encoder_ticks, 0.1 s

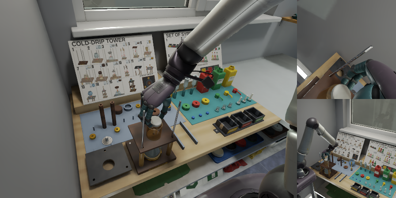R joints 22 27 13 113 35 59 -134, 409 37 1004, 3 1 -100, -19 98 0, 39, tips 15 18 125, 24 72 125, 6 70 126, -10 41 58, -21 39 54. Torso joints 748. Base. Camera 93 226 1383, 69 -36 -63, -41 -91 6
2301,2357,2198,3330,2442,2720,519,39,15,18,125,24,72,125,6,70,126,-10,41,58,-21,39,54,748,0,0,2048

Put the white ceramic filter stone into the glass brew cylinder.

2302,2361,2200,3334,2446,2709,510,24,15,26,124,24,68,125,6,65,124,-10,41,58,-21,39,54,748,0,0,2048
